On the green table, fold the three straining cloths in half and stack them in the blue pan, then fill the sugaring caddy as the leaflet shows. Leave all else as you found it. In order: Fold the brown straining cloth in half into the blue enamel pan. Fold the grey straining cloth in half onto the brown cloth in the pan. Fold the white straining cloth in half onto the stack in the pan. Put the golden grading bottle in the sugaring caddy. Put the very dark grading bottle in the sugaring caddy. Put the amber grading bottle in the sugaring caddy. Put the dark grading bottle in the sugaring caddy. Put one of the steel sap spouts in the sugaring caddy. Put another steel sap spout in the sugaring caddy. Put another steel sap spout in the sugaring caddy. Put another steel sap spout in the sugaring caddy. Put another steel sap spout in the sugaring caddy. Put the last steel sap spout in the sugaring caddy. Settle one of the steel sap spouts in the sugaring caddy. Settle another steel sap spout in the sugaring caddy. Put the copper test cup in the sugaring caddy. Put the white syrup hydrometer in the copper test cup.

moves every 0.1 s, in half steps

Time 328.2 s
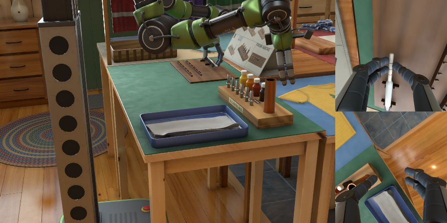C521 R586588555522598501475507403059t500461645i512537646m488538646e491558568 L554633763520598505405521477006t500512646i512488647m488489647e490549719

Lt500490495i500506497m500508496
Lt500482492i500510495m500513495
Lt500479489i500514493m500517492
Lt500481490
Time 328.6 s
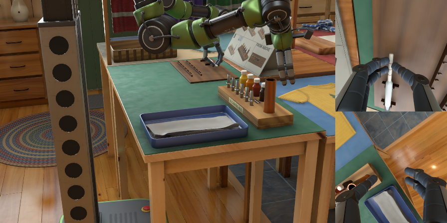C521 R586588555522598501475507403059t500461645i512537646m488538646e491558568 L554633763520598505405521477003t500509645i512489646m488489647e490549719

hold
Lt500482491
Li500514494
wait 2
L498496499
L498492499
L498488499
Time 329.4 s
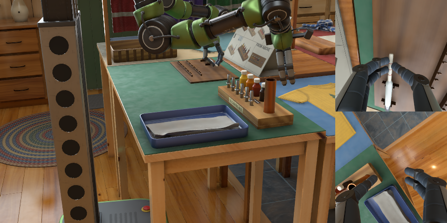C521 R586588555522598501475507403059t500461645i512537646m488538646e491558568 L554633763520598505405521477003t500509645i512489646m488489647e490549719

L497484501
L497478501501500496500
L497474501502500494500
L497472498501500491500
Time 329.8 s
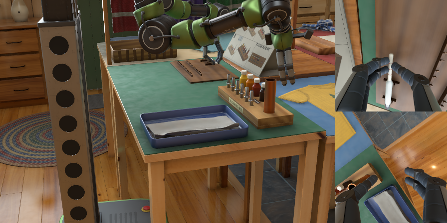C521 R586588555522598501475507403059t500461645i512537646m488538646e491558568 L554630764522597505405523477003t500509645i512489646m488489647e488550718

L497472498502500489500
L497476498
L497480501503500492500
L498486499
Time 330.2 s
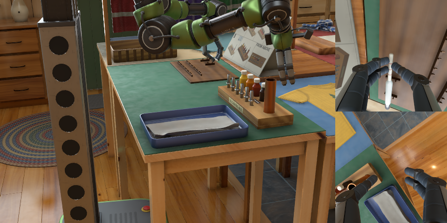C521 R585588555522598501475507403059t500461645i512537646m488538646e491558568 L553627763526596506406527477003t500509645i512489646m488489647e485552716

hold
hold
hold
hold
L496488499502500494500
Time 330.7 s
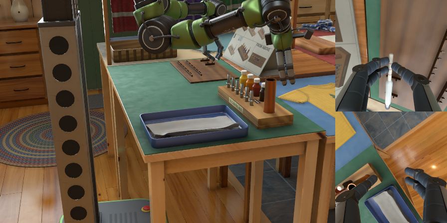C521 R586588555522598501475507403059t500461645i512537646m488538646e491558568 L554626763527596507407528478003t500509645i512489646m488489647e484553715

L497478498504500488500
L496462495505500479500
L497450491507500473500
L497444486506500467500
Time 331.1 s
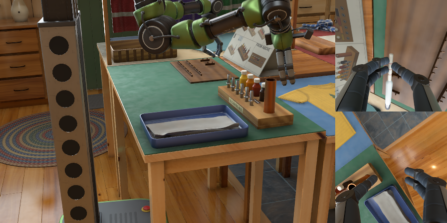C521 R586588555522598501475507403059t500461645i512537646m488538646e491558568 L554621763537592509410538478003t500509645i512489646m488489647e479556712

L498442482504500466500
L501444474502500465500
L507444466499498466500
L511446456499498466500
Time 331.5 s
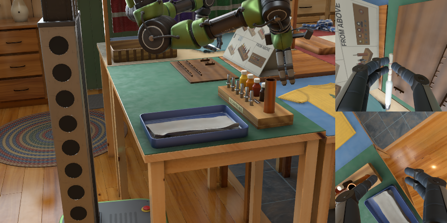C521 R585588555522598501475507403059t500461645i512537646m488538646e491558568 L555612759553584510419554478003t500509645i512489646m488489647e470560707

L512448450498498464500
L513448446497498466500
L514448444493498468500t500483492i500515493
L514448441484498474500
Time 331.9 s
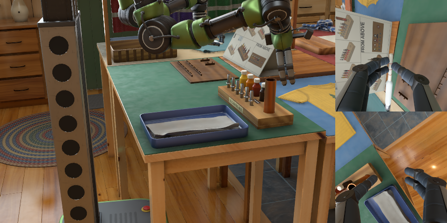C521 R585588555522598501475507403059t500461645i512537646m488538646e491558568 L557604750567574509429567476003t500509645i512489646m488489647e463562701

L516446438477498477500
R497498501 L518446435472498481500
L522446430471498482500
L521448424470498484500
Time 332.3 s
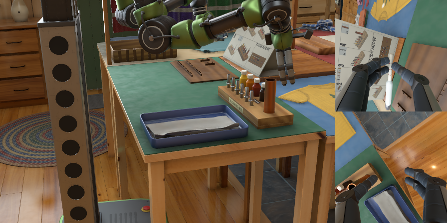C521 R585588555522598501475507403059t500461645i512537646m488538646e491558568 L560596740574567500437569465003t500509645i512489646m488489647e460563699

L521448420468498483500
L520448419468498483500
L520448419468498483500
L520450419470498484500
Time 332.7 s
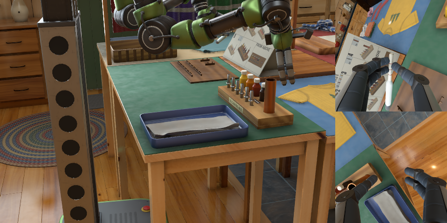C521 R585588555522598501475507403059t500461645i512537646m488538646e491558568 L564589729579561492443568454003t500509645i512489646m488490647e458563697

L519452416469500486500
L519452416466500489500
L517452415465500491500
L519452413465500491500
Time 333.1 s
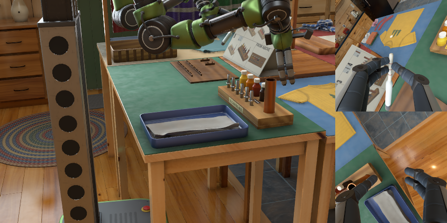C521 R585588555522598501475507403059t500461645i512537646m488538646e491558568 L567580714583553481448562441003t500509645i512489646m488490647e457563696

L517454412467502492500
L518456410467502492500
L518456410466502493500
L518460408464500492500
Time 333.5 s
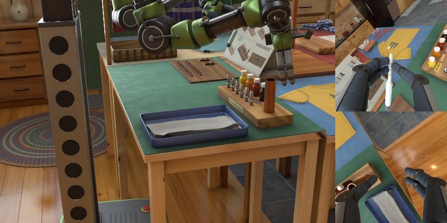C521 R585588555522598501475507403059t500461645i512537646m488538646e491558568 L570574700585546472449552431003t500509645i512489646m488490647e456564694

L519460406464500492500
L518462403467500492500
L517462402467500492500
L516464399470500491500
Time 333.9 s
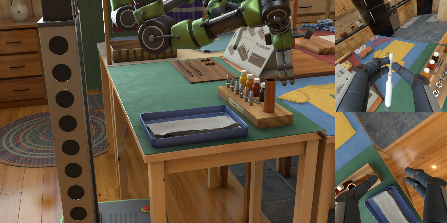C521 R585588555522598501475507403059t500461645i512537646m488538646e491558568 L574568685586537465451541423003t500509645i512489646m488489647e455564693

L514466398470500491500
L511466396470500491500
L509468395468500490500
L509470392468500490500
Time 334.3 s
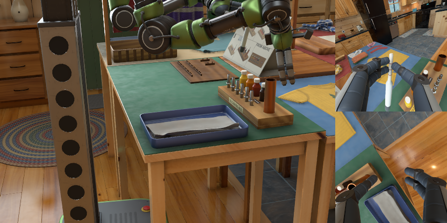C521 R585588555522598501475507403059t500461645i512537646m488538646e491558568 L576563669588527461453530417003t500509645i512489646m488489647e453564691

L509472392470500491500
L507476391470502491500
L507480391471502492500
L507484391474500492500
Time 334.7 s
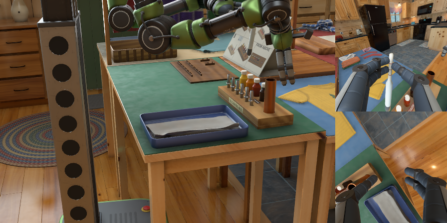C521 R585588555522598501475507403059t500461645i512537646m488538646e491558568 L578559652589517457454518413003t500509645i512489646m488489647e451564690

L506486390477500494500
L504488389482500495500
L504490389483500496500
L502490387486500495500
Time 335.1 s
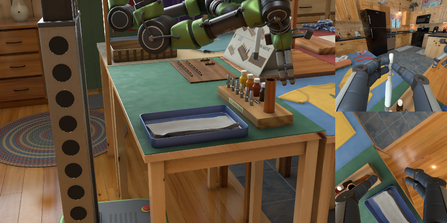C521 R585588555522598501475507403059t500461645i512537646m488538646e491558568 L579557637589511456455512411003t500509645i512489646m488489647e452564690

L502492387486500495500
L502492387486500495500
L501496389485502497500
L503498390488502496500
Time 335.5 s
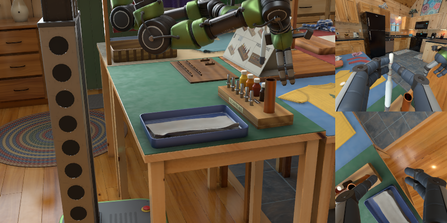C521 R585588555522598501475507403059t500461645i512537646m488538646e491558568 L579556617589505456455505411003t500509645i512489646m488489647e456564687

L503500390489502498500
L504504399492500497500
L503506407
L503510429
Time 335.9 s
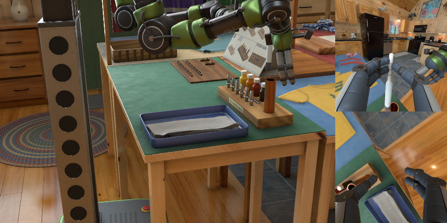C521 R585588555522598501475507403059t500461645i512537646m488538646e491558568 L580557601589502455455502411003t500509645i512489646m488489647e462563683

L504510449
L502508470
hold
hold
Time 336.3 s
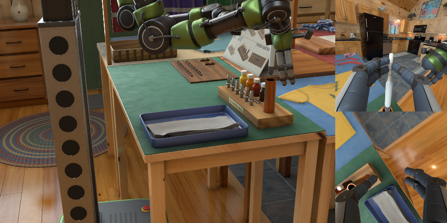C521 R585588555522598501475507403059t500461645i512537646m488538646e491558568 L581558596589502455455502411003t500509645i512489646m488489647e464562681

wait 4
L498498503
L497498505
hold
hold
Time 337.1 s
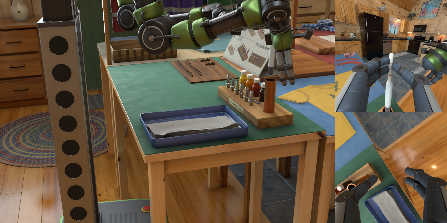C521 R585588555522598501475507403059t500461645i512537646m488538646e491558568 L581558596589502455455502411003t500509645i512489646m488489647e464562681

L498498503
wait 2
L499500502
L499504502t500484493i500515493m500517492
L499508502
L499512502499500497500
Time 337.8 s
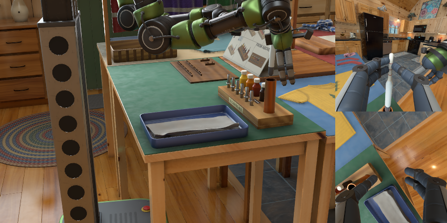C521 R585588555522598501475507403059t500461645i512537646m488538646e491558568 L581559596589502455455502411003t500509645i512489646m488490647e464562681

L497516501
L497520501
L497524501
L497528501
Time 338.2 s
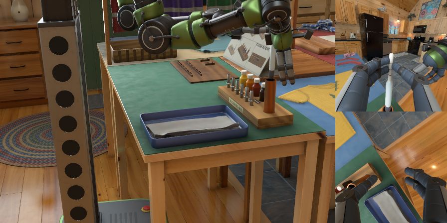C521 R585588555522598501475507403059t500461645i512537646m488538646e491558568 L581562596589501455455502411003t500509646i512489646m488490647e464562681

L496532502
L498534503
L498538503
L499540502
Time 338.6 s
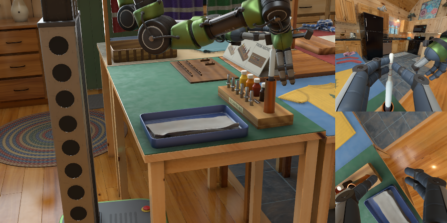C521 R585588555522598501475507403059t500461645i512537646m488538646e491558568 L581567596589501455455502411003t500509646i512489646m488490647e464562680

L497542501
L497544501
L496546502
L498548503
